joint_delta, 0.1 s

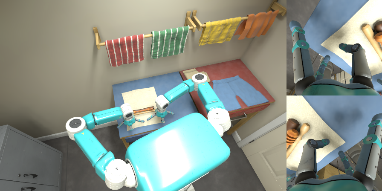R joints 70 39 -74 126 -105 91 113, 311 -108 842, -1 -1 -100, -97 25 1, 37, tips 0 -25 123, 96 0 109, 0 25 123, -96 0 108. L joints 83 42 -88 116 -98 75 78, 361 112 837, -1 0 -100, 97 -24 -1, 37, tips 0 25 123, 91 0 113, 0 -25 123, -95 0 110. Torso joints 409. Base. Camera -92 181 1868, 52 -21 -83, -44 -90 -5

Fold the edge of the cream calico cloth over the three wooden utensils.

R498499498499496499500501t500500500i500500500m500500500r500500500 L498500499498498499499501t500500500i504500496m500499500r498500498 B500500500
